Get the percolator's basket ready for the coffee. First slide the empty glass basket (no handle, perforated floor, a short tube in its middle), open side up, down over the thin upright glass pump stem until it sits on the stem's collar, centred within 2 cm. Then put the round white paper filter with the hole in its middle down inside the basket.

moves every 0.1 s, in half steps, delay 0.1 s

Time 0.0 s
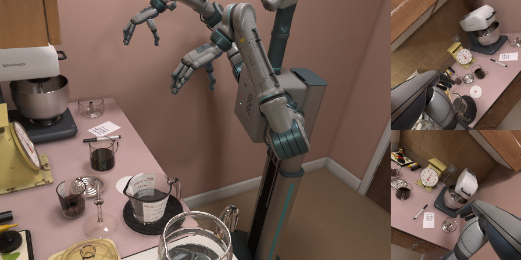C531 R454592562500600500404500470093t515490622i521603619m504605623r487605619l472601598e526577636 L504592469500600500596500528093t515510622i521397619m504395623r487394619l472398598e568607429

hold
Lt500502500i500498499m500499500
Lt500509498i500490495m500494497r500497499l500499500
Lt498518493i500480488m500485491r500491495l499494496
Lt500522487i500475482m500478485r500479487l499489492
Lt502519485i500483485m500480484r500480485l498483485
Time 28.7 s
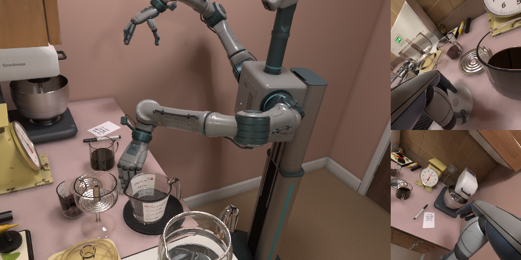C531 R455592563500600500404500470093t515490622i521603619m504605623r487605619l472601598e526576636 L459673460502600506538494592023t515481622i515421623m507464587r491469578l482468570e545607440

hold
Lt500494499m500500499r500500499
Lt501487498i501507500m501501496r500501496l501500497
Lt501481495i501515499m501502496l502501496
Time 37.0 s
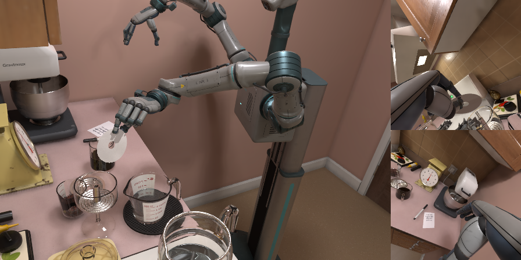C531 R454592562500600500404500470093t515490622i521603619m504605623r487605619l472601598e526576636 L457614433462565434527576559000t519457621i521444621m506463587r492468578l482468570e561572454

L475522434503496501500
L483518457
L489512476502498499500
L496506489
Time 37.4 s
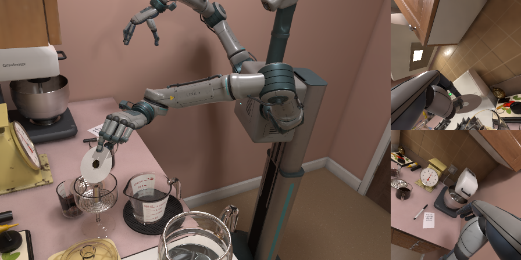C531 R454592562500600500404500470093t515490622i521603619m504605623r487605619l472601598e526576636 L451618419464567435526574562000t518457621i521444621m506463587r492468578l482468570e557578450

hold
hold
hold
L502510503495502507500
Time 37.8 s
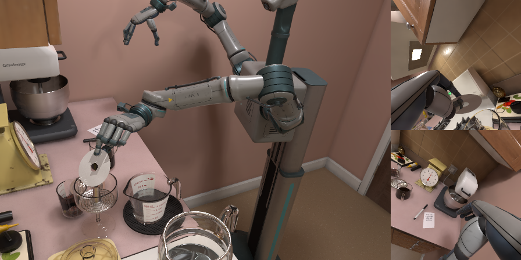C531 R454592562500600500404500470093t515490622i521603619m504605623r487605619l472601598e526576636 L451619417465567435526574562000t518457621i521444621m506463587r492468578l482468570e557579450

L504522507492502514500
L505532509489502517500
L505538509489502517500
L503538505493502513500
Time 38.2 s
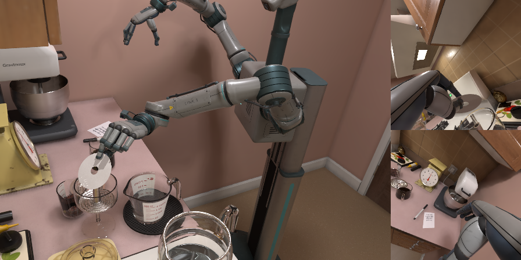C531 R454592562500600500404500470093t515490622i521603619m504605623r487605619l472601598e526576636 L451624418457559432519580557000t518457621i521444621m506463587r492468578l482468570e555579450

L501536502497500506500
L500530500
L500522500e493510495
L500518500
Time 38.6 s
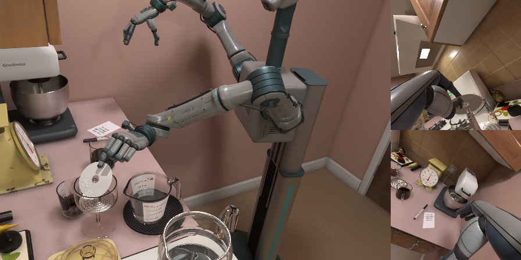C531 R454592562500600500404500470093t515490622i521603619m504605623r487605619l472601598e526576636 L451631419454555430515582555000t518457621i521444621m506463587r492468578l482468570e551581451

L500516500
L500510500
hold
hold
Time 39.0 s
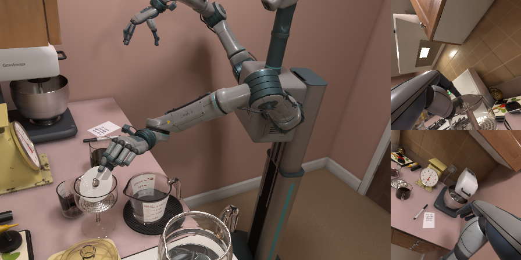C531 R454592562500600500404500470093t515490622i521603619m504605623r487605619l472601598e526576636 L451633419454555430515582555000t518457621i521444621m506463587r492468578l482468570e550583450

hold
Li499496501
Li499497500
Li499497500
Li500497500
Li500495501
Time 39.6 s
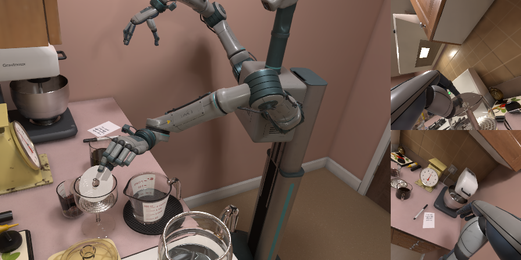C531 R454592562500600500404500470093t515490622i521603619m504605623r487605619l472601598e526576636 L451633419454556430515582555000t519455620i520440621m506463587r492468578l482468570e550583450

Li500494501
Li500494501
Li500494501
Li500494501
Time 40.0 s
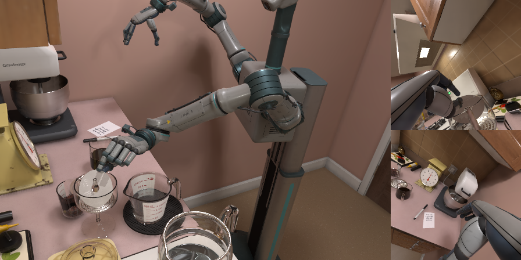C531 R454592562500600500404500470093t515490622i521603619m504605623r487605619l472601598e526576636 L451633419454555430515582555000t519455620i520434622m506463587r492468578l482468570e550583450

Li500495500
Lt499498499i500496500
hold
L501500502i500498500
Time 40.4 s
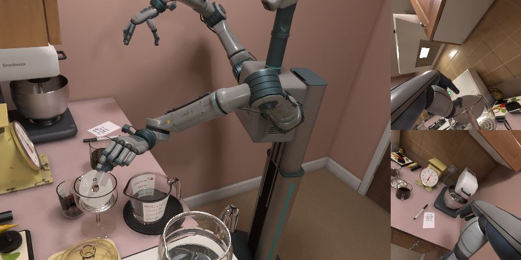C531 R454592562500600500404500470093t515490622i521603619m504605623r487605619l472601598e526576636 L451633419454555430515582555000t519455620i520428623m506463587r492468578l482468570e550583450

L506498510
L511496519
L515492526504502495500
L515486523513504490500
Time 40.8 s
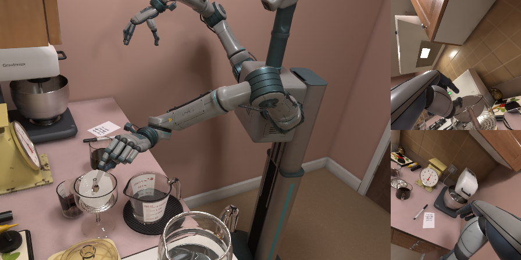C531 R454592562500600500404500470093t515490622i521603619m504605623r487605619l472601598e526576636 L453633422454556431516582556000t519454620i520426623m506463587r492468578l482468570e550582451

L511482515522504486500
L505480504526504481500
L500480500526504481500
L498482501523504483500
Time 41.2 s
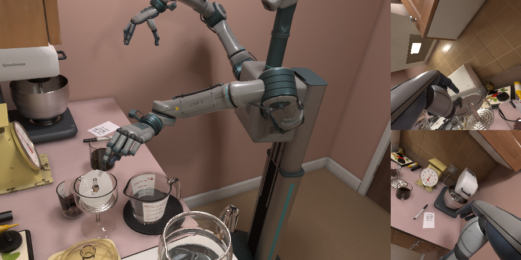C531 R455592562500600500404500470093t515490622i521603619m504605623r487605619l472601598e526576636 L455629425460571442527569567000t519454620i520426623m506463587r492468578l482468570e558580447

L498488501516504487500
L500492500510504492500
hold
hold
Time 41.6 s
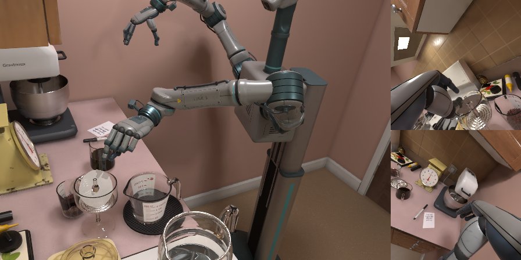C531 R454592563500600500404500470093t515490622i521603619m504605623r487605619l472601598e526576636 L455627425465580451534559573000t519454620i520426623m506463587r492468578l482468570e562581445

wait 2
L500500500t499500500i501498500m500500501
Lt498511503i501491500m499495510
Lt497527506i502480499m498481526
Lt497546504i502478498m498454535
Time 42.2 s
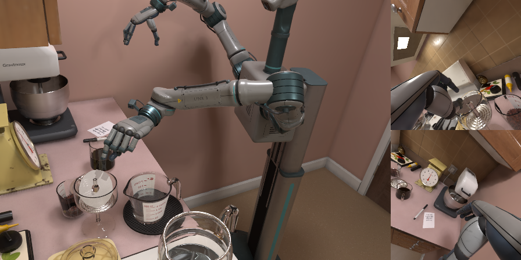C531 R454592562500600500404500470093t515490622i521603619m504605623r487605619l472601598e526576636 L455627425465580451534559573003t518459621i521421623m506461592r492468578l482468570e562581445

Lt498544500i502479496m501444526
Lt499532497
Lm502476501
Lm501486499
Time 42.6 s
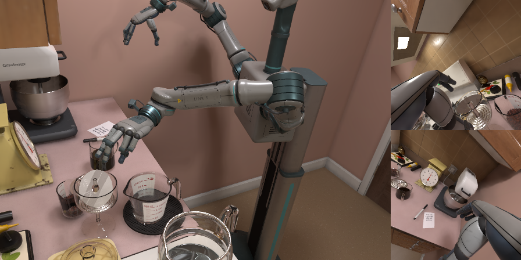C531 R454592562500600500404500470093t515490622i521603619m504605623r487605619l472601598e526576636 L455627425465580451534559573089t515506623i523398620m506406623r492468578l482468570e562581445

hold
L499498498503498498500t500489499i500511503m500512500
L500496496507498496500m500512500
L497494490510498492500t500489500i500511503m500512500
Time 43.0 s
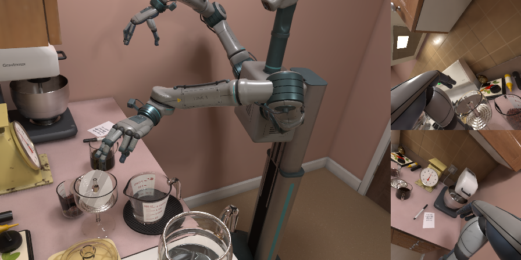C531 R454592562500600500404500470093t515490622i521603619m504605623r487605619l472601598e526576636 L455627425466581452534558574087t515504622i523402621m506403623r492468578l482468570e562581445

L494494485515498489500t500489500i500510502m500511500
L489494481518498488500t500489500i500511501m500512500
L488494482520498487500t500490500i500512500m500512500
L488494482522500486500t500493500i500510500m500512500
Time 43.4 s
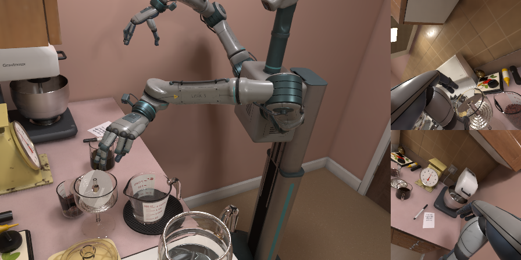C531 R454592562500600500404500470093t515490622i521603619m504605623r487605619l472601598e526576636 L454626422474589462537545581059t515491622i523416623m506418623r492468578l482468570e562582444

L488496479522500486500t500494500i500509500m500505500
L487496477522498486500t500494500i500505500m500506500
L486498476522498486500t500493500i500506500
L485502474522498486500t500492500
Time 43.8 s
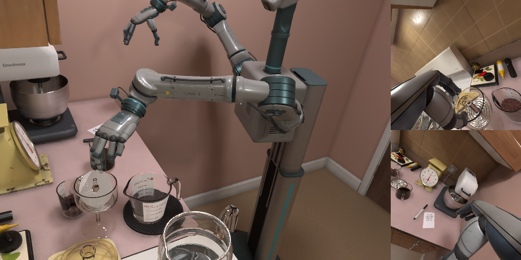C531 R454592562500600500404500470093t515490622i521603619m504605623r487605619l472601598e526576636 L451625418485596477540527587042t515483622i523426623m506427623r492468578l482468570e558583445

L485504474521498488500t500500499i500505499m500503499
L485506474519498489500t500498500i500501500m500501500
L484510472518498488500t500496499i500502500m500503499
L486510476515500489500t501488498i500505500m500505499r500501497l501501498
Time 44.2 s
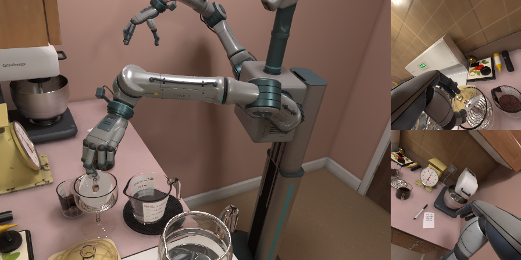C531 R454592562500600500404500470093t515490622i521603619m504605623r487605619l472601598e526576636 L448627413495600493541508591035t515479622i523430623m506430623r492468578l482468570e550587447

L490508483510500494500t500497500i500501500m500501500r500501500l500500501
L494506490505500497500t499501501i500498500m500498501
Lm500496501
L499498498500500500500
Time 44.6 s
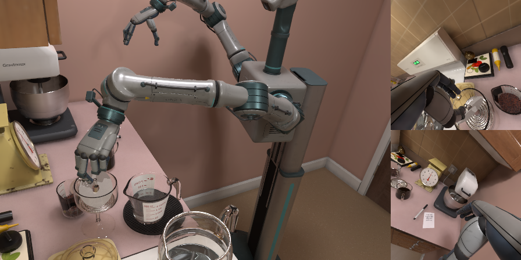C531 R454592562500600500404500470093t515490622i521603619m504605623r487605619l472601598e526576636 L446629410500600500541500591029t515474622i523431623m506431623r492469578l481468570e543591450

L500498500t500501500
hold
hold
hold
L500510500
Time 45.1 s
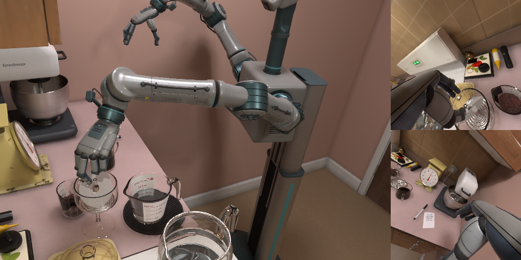C531 R454592562500600500404500470093t515490622i521603619m504605623r487605619l472601598e526576636 L446628410500600500541500591032t515476622i523429623m506429623r492469578l481468570e542591450

L499520503
L498524505
L501524506
L503524505
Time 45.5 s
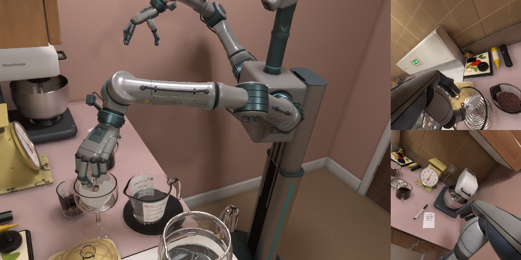C531 R454592562500600500404500470093t515490622i521603619m504605623r487605619l472601598e526576636 L446632410500600500541500591032t515476622i523429623m506429623r492469578l481468570e543591449

L503522505
L501520506
L500514504
L503512505
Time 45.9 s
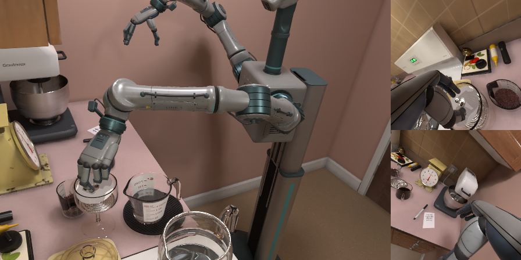C531 R454592562500600500404500470093t515490622i521603619m504605623r487605619l472601598e526576636 L447637412500600500541500591032t515476622i523429623m506429623r492469578l481468570e544592448

L503508505
L503508505
L503508505
L500510500
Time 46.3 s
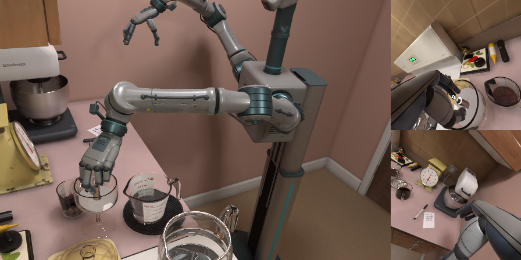C531 R454592562500600500404500470093t515490622i521603619m504605623r487605619l472601598e526576636 L447639413500600500541500591032t515476622i523429623m506429623r492469578l481468570e545592447

L499510498
L499506498
hold
hold
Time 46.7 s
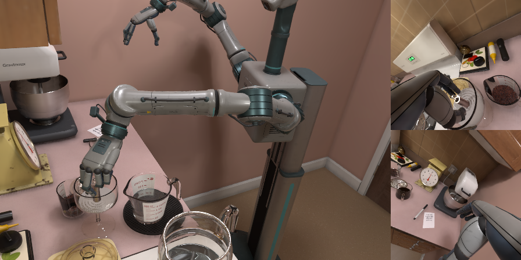C531 R454592562500600500404500470093t515490622i521603619m504605623r487605619l472601598e526576636 L447641413500600500541500591032t515476622i523429623m506429623r492469578l481468570e545593446

hold
L500486500
L500470500
L498448501
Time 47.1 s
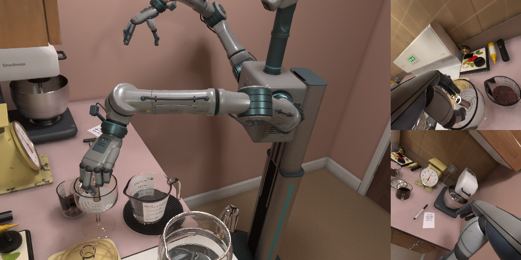C531 R454592562500600500404500470093t515490622i521603619m504605623r487605619l472601598e526576636 L447639412500600500541500591032t515476622i523429623m506429623r492469578l481468570e545592447

L501434502
L515428510
L530436520
L545446528
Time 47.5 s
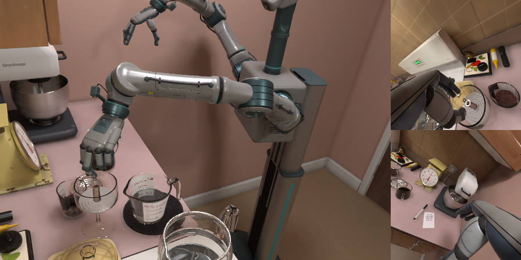C531 R454592562500600500404500470093t515490622i521603619m504605623r487605619l472601598e526576636 L449625414500600500541500591032t515476622i523429623m506429623r492469578l481468570e546588449

L557460532
L560464538
L560466538
L557466537
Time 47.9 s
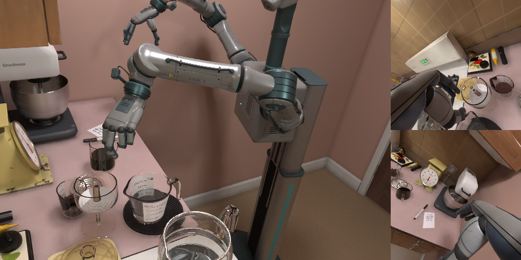C531 R454592562500600500404500470093t515490622i521603619m504605623r487605619l472601598e526576636 L462615422500600500541501591032t515476622i523429623m506429623r492469578l481468570e558581447

L550470532
L536478523
L524488514
L511494508
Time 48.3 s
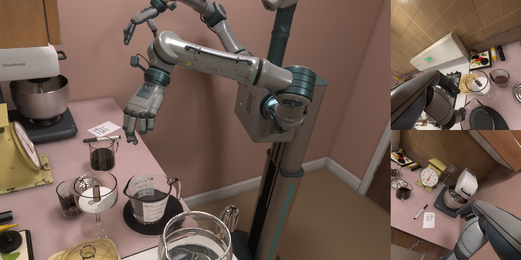C531 R455592563500600500404500470093t515490622i521603619m504605623r487605619l472601598e526576636 L472609428500600500541501591032t515476622i523429623m506429623r492469578l481468570e568577446

hold
hold
hold
hold
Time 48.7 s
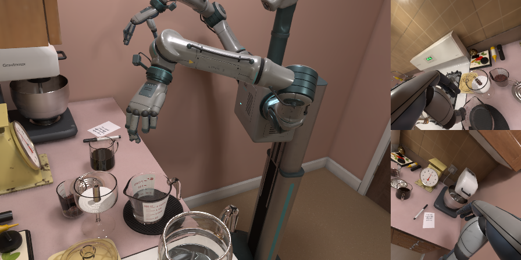C531 R454592562500600500404500470093t515490622i521603619m504605623r487605619l472601598e526576636 L472609428500600500541500591032t515476622i523429623m506429623r492469578l481468570e570576446

hold
hold
hold
hold
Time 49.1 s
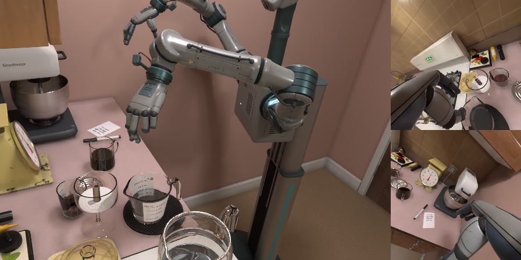C531 R454592562500600500404500470093t515490622i521603619m504605623r487605619l472601598e526576636 L472609428500600500541500591032t515476622i523429623m506429623r492469578l481468570e570576446

hold
hold
hold
hold
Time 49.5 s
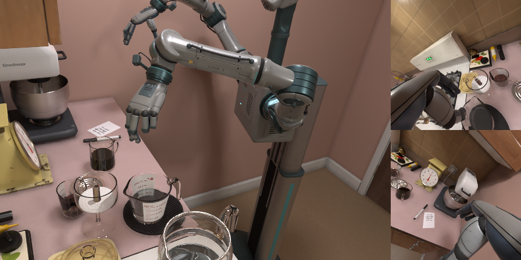C531 R454592562500600500404500470093t515490622i521603619m504605623r487605619l472601598e526576636 L472609428500600500541500591032t515476622i523429623m506429623r492469578l481468570e570576446

done
